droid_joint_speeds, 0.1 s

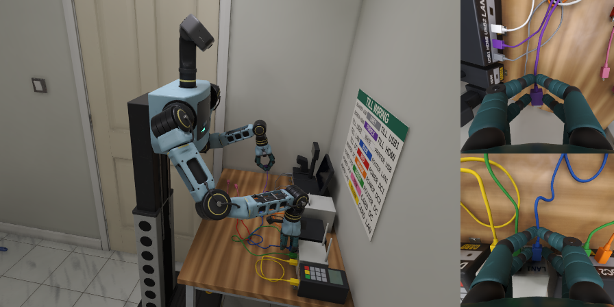R joints 32 21 -45 77 35 -89 -59, 486 -156 48, 1 -1 -100, -6 100 -1, 0, tips 19 -4 131, 19 5 131, -19 13 131, -19 -14 130. L joints -14 12 10 128 13 -101 8, 370 317 133, 24 4 -97, -96 -15 -25, 0, tips 18 4 129, 19 -10 129, -19 -16 129, -19 15 129. Torso joints 870. Base. Camera 367 -1021 798, -13 90 -41, 98 17 6

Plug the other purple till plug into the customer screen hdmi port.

[0.00, -0.01, 0.00, -0.01, 0.00, 0.00, 0.00, 1.00, 0.000, 0.000, 0.000, 0.000, 0.000, 0.000, 0.000, 0.000, 0.000, 0.000, 0.000, 0.000, 0.22, 0.27, 0.11, -0.28, 0.40, -0.13, -0.48, 1.00, 0.000, 0.000, 0.000, 0.000, 0.000, 0.000, 0.000, 0.000, 0.000, 0.000, 0.000, 0.000, 0.000, 0.000, 0.000, 0.00]
